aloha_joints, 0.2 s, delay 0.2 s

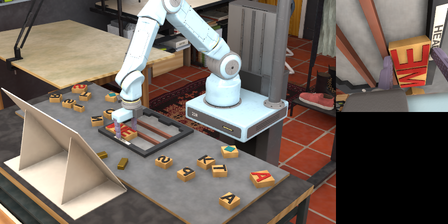R joints 17 38 22 105 -33 47 -86, 561 -12 44, 0 1 -100, 100 -1 0, 62. Torso joints 499. Base. Camera 1501 1131 855, -62 -64 -45, -71 70 -1
[0.303, 0.662, 0.390, 1.841, -0.573, 0.828, -1.495, 0.86, 0.499, 0.000, 0.000, 0.000]

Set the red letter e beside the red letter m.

[0.366, 0.604, 0.400, 1.850, -0.552, 0.872, -1.543, 0.96, 0.499, 0.000, 0.000, 0.000]
